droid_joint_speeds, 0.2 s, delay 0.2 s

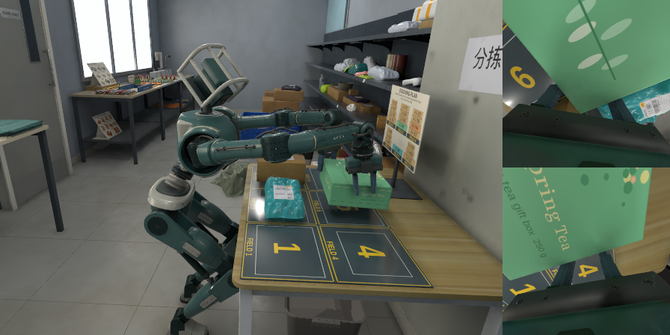R joints 108 35 -102 62 97 -88 -63, 615 -285 867, 17 -5 -98, 98 0 17, 44. L joints 97 1 -81 56 92 -104 13, 530 -16 857, -4 3 -100, -69 -72 1, 76. Torso joints 188. Base. Camera 269 -1326 1307, -4 94 -34, 100 5 3

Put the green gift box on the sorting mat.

[-0.17, 0.03, -0.04, 0.08, -0.09, 0.19, 0.07, 0.60, -0.12, 0.07, -0.18, 0.10, 0.00, 0.22, 0.02, 0.36, 0.003, 0.000, 0.000, 0.00]
